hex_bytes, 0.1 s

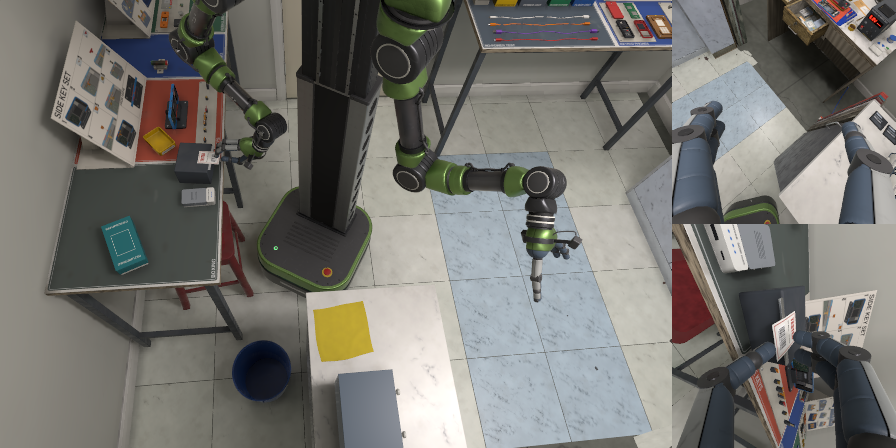R -303 1241 888, -91 41 0, -41 -91 0, 19, tips 0 -18 144, 12 18 146, -12 18 146. L 586 987 391, 47 77 -44, -62 -7 -78, 126, tips 0 75 145, 12 -74 147, -12 -74 147. Base. Camera 1332, 6 89 46, 100 -6 0

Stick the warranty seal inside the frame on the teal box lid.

7FF801817800800800D988007DE81280080A813800825817800800800800800800000800800800800800800800800800800800800
